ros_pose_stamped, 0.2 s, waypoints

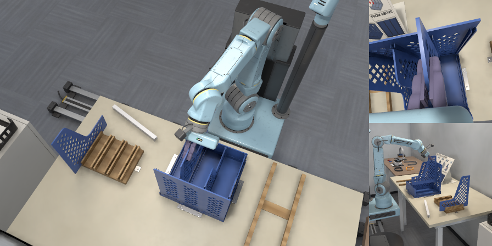R 512 -63 324, 71 0 -70, 0 -100 1, 3. Base. Camera 912 112 1252, -47 -21 -86, -40 92 -1
pose: {position: {x: 0.5124, y: -0.0626, z: 0.3243}, orientation: {x: 0.922, y: 0.001, z: 0.386, w: 0.002}}
gripper: {position: 0.0029}
base: {forward: 0.0000, left: 0.0000, turn_left: 0.000}

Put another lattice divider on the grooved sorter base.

pose: {position: {x: 0.5145, y: -0.0635, z: 0.3190}, orientation: {x: 0.924, y: 0.000, z: 0.382, w: 0.001}}
gripper: {position: 0.0000}
base: {forward: 0.0000, left: -0.0002, turn_left: 0.000}
